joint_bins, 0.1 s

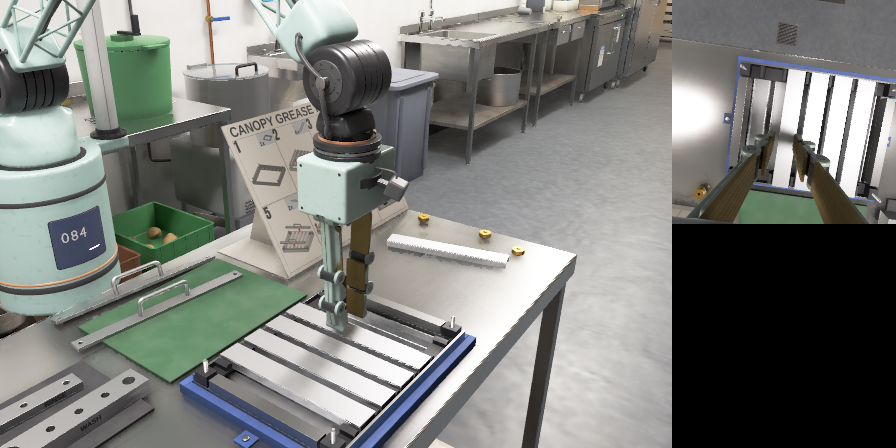R joints 1 47 89 0 44 -2, 896 -13 940, 0 0 -100, 1 -100 0, 36. Torso joints 153. Base. Camera 1357 -640 1422, -56 73 -41, 79 61 0

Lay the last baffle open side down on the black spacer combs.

123 126 129 128 129 133 69 128 128 128 128
